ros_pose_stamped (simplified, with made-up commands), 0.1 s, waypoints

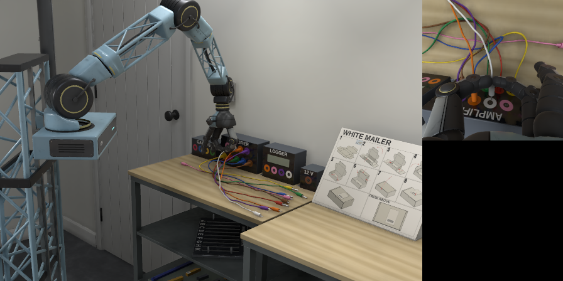R 586 494 89, 5 -12 -99, -73 67 -12, 0, tips 0 -12 158, 30 95 176, 0 8 161, -30 94 176. Base. Camera 548 -1797 757, -1 97 -26, 100 1 1
pose: {position: {x: 0.5859, y: 0.4936, z: 0.0887}, orientation: {x: 0.400, y: -0.914, z: 0.065, w: 0.000}}
gripper: {position: 0.0000}
thumb: {thumb_x: 0.0000, thumb_y: -0.0123, thumb_z: 0.1583}
index: {index_x: 0.0303, index_y: 0.0949, index_z: 0.1758}
middle: {middle_x: 0.0000, middle_y: 0.0082, middle_z: 0.1608}
ring: {ring_x: -0.0303, ring_y: 0.0939, ring_z: 0.1763}
base: {forward: 0.0000, left: 0.0000, turn_left: 0.000}

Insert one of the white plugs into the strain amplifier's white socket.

pose: {position: {x: 0.5939, y: 0.4997, z: 0.0887}, orientation: {x: 0.407, y: -0.911, z: 0.066, w: 0.003}}
thumb: {thumb_x: 0.0000, thumb_y: -0.0053, thumb_z: 0.1540}
index: {index_x: 0.0303, index_y: 0.0945, index_z: 0.1760}
middle: {middle_x: 0.0000, middle_y: -0.0038, middle_z: 0.1536}
ring: {ring_x: -0.0303, ring_y: 0.0934, ring_z: 0.1763}
base: {forward: 0.0003, left: 0.0000, turn_left: 0.001}
